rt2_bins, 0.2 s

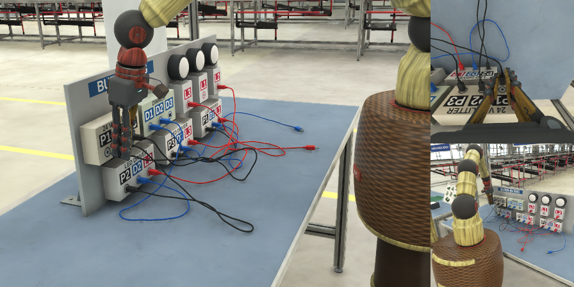R 789 127 172, 19 -9 -98, 38 92 -1, 14. Camera 572 1162 558, 1 -94 -35, -100 1 -4

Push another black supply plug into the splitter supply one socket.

0 129 126 129 130 127 128 255
